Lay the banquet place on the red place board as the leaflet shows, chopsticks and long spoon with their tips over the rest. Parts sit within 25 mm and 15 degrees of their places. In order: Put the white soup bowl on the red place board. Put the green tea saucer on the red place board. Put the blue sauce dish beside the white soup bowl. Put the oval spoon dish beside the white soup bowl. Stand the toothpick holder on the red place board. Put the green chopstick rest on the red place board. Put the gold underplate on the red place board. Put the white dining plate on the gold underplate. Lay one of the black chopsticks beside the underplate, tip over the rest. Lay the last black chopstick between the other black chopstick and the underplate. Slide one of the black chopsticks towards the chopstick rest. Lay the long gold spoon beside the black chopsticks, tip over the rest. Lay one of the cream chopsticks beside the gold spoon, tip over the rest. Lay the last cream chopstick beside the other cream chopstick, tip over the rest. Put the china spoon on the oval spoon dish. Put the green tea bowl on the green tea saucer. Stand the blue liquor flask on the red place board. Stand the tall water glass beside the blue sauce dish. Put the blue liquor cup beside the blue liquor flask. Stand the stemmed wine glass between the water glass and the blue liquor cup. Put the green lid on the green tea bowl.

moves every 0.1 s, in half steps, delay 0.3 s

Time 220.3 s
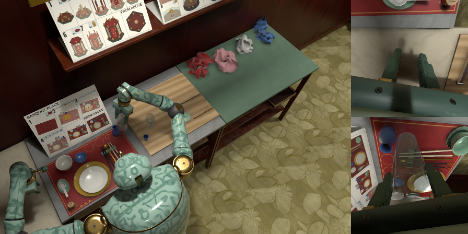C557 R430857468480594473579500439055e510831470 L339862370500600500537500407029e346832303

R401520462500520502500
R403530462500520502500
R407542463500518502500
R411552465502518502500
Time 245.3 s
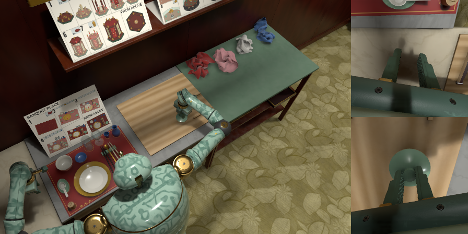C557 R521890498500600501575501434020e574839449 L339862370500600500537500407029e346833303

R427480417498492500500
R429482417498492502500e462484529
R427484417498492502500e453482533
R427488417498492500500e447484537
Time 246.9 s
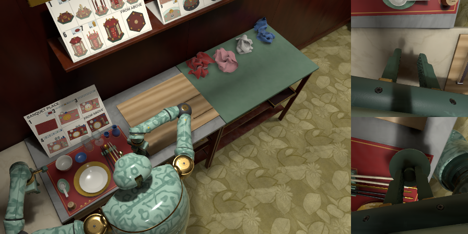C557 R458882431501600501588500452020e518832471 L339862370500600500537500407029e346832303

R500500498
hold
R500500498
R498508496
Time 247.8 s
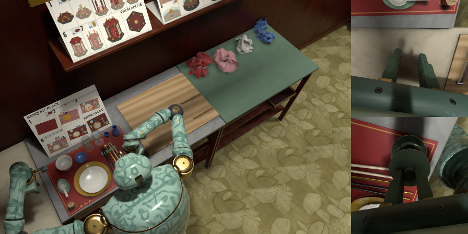C557 R453887425500600500589500454020e509836470 L339862370500600500537500407029e346832303

hold
R500504498500500500519
R500504498
hold
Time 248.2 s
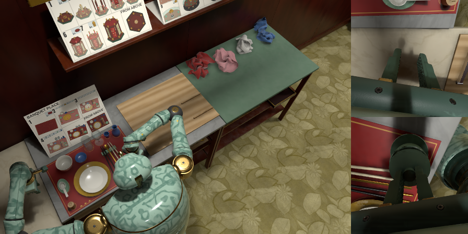C557 R453890424500600500589501454020e509838470 L339862370500600500537500407029e346832303

hold
hold
hold
R504472502
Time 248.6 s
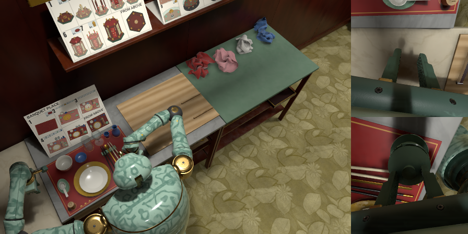C557 R452891424500600500589501454039e508838470 L339862370500600500537500407029e346832303

R512444510
R526428524
R543424539500500500540
R559432555500500500540
R569444565500500498540
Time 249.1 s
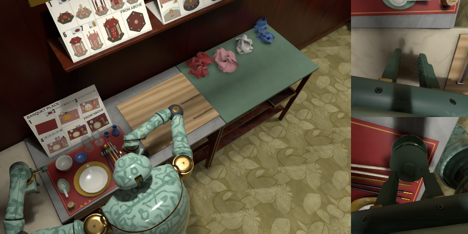C557 R453885425499600500589501454039e510834470 L339862370500600500537500407029e346832303

R575458571500500498518
R577466573
R577474575502500498500
R579478577
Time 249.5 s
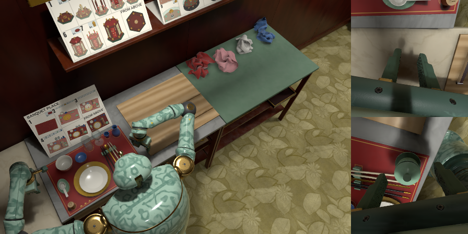C557 R465870436499600500589501454081e529826469 L339862370500600500537500407029e346832303

R581482577
R581486577
R579488577
R575488571
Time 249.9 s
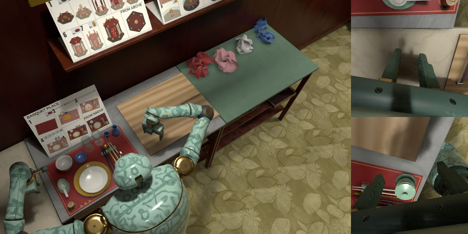C557 R484864454499600499589501454090e557827460 L339862370500600500537500407029e346832302

R559490555
R541494539
R520496522
R508498508
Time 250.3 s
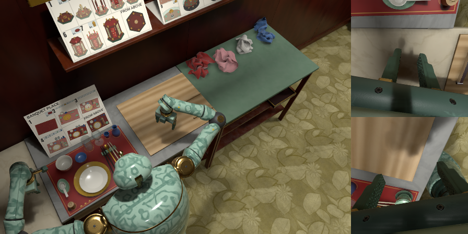C557 R499861467499600499589501454090e567830454 L339862370500600500537500407029e346832303

R502500500502500498500
hold
hold
hold
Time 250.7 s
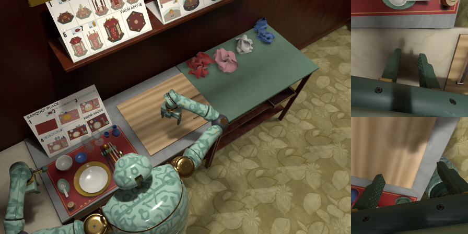C557 R504860473499600499589500454090e569831452 L339862370500600500537500407029e346832303

hold
hold
hold
hold
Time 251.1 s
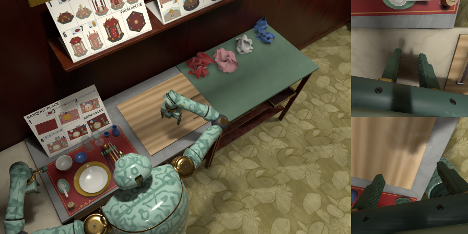C557 R504861473500600500589500454090e569831452 L339862370500600500537500407029e346832303

hold
hold
hold
hold
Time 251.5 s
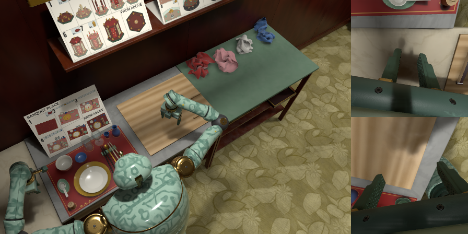C557 R504861473500600500589500454090e569831452 L339862370500600500537500407029e346832303

hold
hold
hold
hold
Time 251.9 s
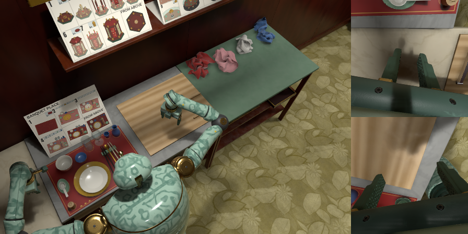C557 R504861473500600500589500454090e569831452 L339862370500600500537500407029e346832303

done
